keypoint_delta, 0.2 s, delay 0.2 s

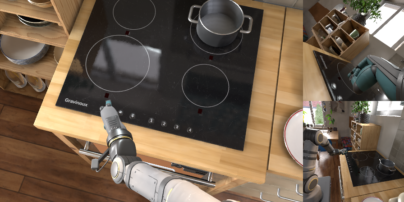R -127 820 284, -17 83 53, -24 -56 79, 0, tips 18 37 67, 15 40 105, 5 37 63. Camera 897, 0 93 36, 100 0 0

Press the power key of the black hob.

R512468457502500499501500499t500500500i500500500m500500500
